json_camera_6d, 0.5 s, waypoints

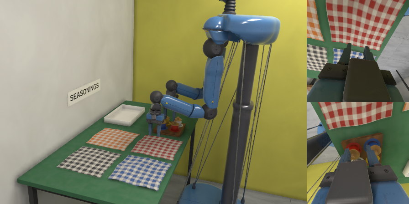R 108 107 1876, -4 95 31, -94 -14 30, 50. L 7 185 1646, -5 95 31, 95 13 -27, 40. Base. Camera 1614, 4 -95 -31
{"right": {"position": [0.108, 0.107, 1.876], "rotation": [-0.329, 0.281, -0.902, -0.944, -0.136, 0.302], "gripper": 0.050}, "left": {"position": [0.007, 0.185, 1.646], "rotation": [0.295, -0.286, 0.912, 0.954, 0.134, -0.267], "gripper": 0.040}, "base": [0.000, 0.000, 0.000]}

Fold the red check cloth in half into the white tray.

{"right": {"position": [0.107, 0.107, 1.876], "rotation": [-0.329, 0.281, -0.902, -0.944, -0.136, 0.302], "gripper": 0.050}, "left": {"position": [0.027, 0.176, 1.675], "rotation": [0.290, -0.288, 0.913, 0.956, 0.128, -0.263], "gripper": 0.041}, "base": [0.007, 0.035, 0.000]}
